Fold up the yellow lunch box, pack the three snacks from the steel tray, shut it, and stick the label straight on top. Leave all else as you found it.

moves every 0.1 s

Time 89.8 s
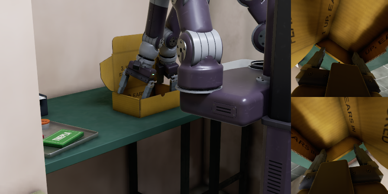C515 R521600646498593537455466583090e556487610 L486600610465594502582532452089e520487574

R502474499e500475501 L501474498e499475499
R502472498e501475500 L502472498e500474499
R501475498e499477500 L501474499e500476500
R500477499e498478501 L501477499e500478501
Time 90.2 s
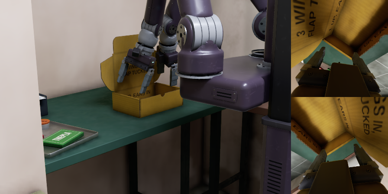C515 R521589646499593536456467583090e556476610 L486589609466594501582531453089e520476573

R500478500e498479501 L500479499e499478501
R501477500e499478501 L500477500e500477501
R501476499e499478500 L501476499e500477501
R501478499e499479500 L501478499e500478501
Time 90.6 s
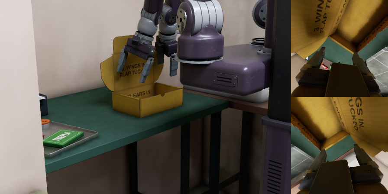C515 R521579646499593536456467583090e556466610 L486579609466594501583531453089e520466573

R501482499e497482501 L501482499e499482503
R501489500e496488502 L501489500e499488504
hold
hold
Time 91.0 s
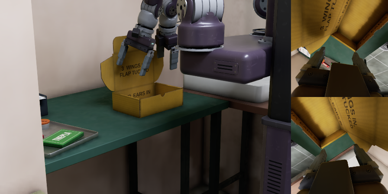C515 R521574646499593536456467583090e555460611 L486574609466594501583531453089e519460575

hold
hold
hold
R505494502495497501485 L488505480500499497504
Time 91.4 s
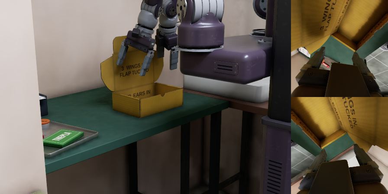C515 R521574646499593536456467583090e556460610 L486574609466594501583531453089e520460574

R510488506491495502469 L475512462500498493500
R511485508489494503500 L469514455500498491500
R511485508489493503485 L469513455500498491500
R511486508489493503500 L469513455500498492500
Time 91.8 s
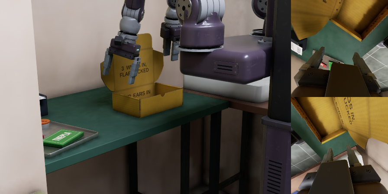C515 R526568649493597522449478583044e563454616 L474580592478597500587520455093e506460568

R510486509489493503487 L469512455500498493500
R507487511489492503500 L469512455499498493500
R504488513489492503495 L468511455499498494500
R500490515489493503500 L467511455499498495500
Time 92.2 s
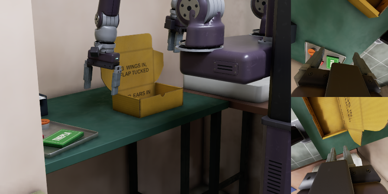C515 R529563654487599505442488580026e569451622 L461585573489599500590510457093e489463559

R495492517491494503500 L467510456499499496500
R492496518493495502500 L466509456499499496500
R490498518495497501500 L467509456499499496500
R489499518495497501500 L467510456499499496500
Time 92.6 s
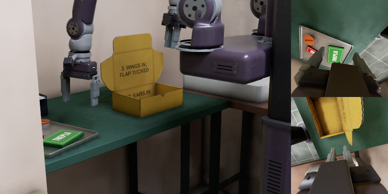C515 R526561662484598493436496577026e569455629 L447590555496600500591504459093e476468547

R489500519495497502500 L468513457500498496500
R489500519496497502500 L476525466
R490500517497498502500 L484535478499500499500
R494500511498499501500 L493525490
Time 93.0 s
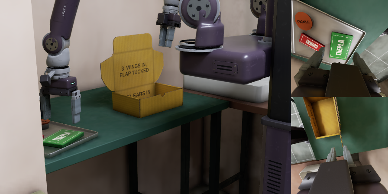C515 R521561670483597485433499574026e567462636 L436601541501600500592499460093e466480537

L499509497
hold
hold
hold
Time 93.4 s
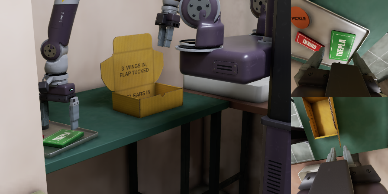C515 R521561671483597485433500574026e566463637 L435603540500600499592499460093e465482536

hold
hold
hold
hold
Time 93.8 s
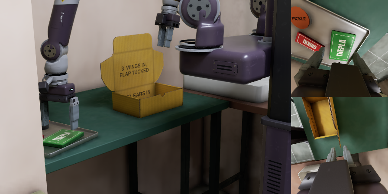C515 R521562671483597485433500574026e566463637 L435603540500600499592499460093e465482537

R503498499 L501498500
R504498499 L501498501
hold
hold
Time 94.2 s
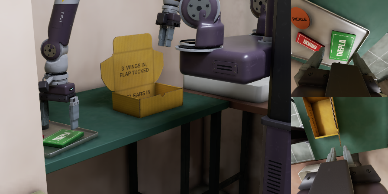C515 R521561671482597485433499574026e567462637 L435603540500600499592499460093e465482537

L502501500
L505510502500499500500
L507520503
L506522502
